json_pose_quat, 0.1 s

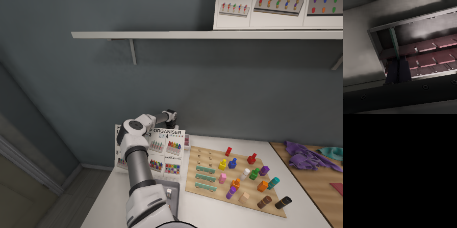R 868 76 53, 0 0 -100, -2 -100 0, 2. Base. Camera 258 9 711, 82 8 -57, 10 -99 0
{"arm": {"position": [0.868, 0.076, 0.053], "rotation": [0.000, -1.000, 0.012, 0.000], "gripper": 0.002}, "base": [0.000, 0.000, 0.000]}

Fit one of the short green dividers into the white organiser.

{"arm": {"position": [0.868, 0.076, 0.047], "rotation": [0.001, -1.000, 0.011, 0.000], "gripper": 0.000}}
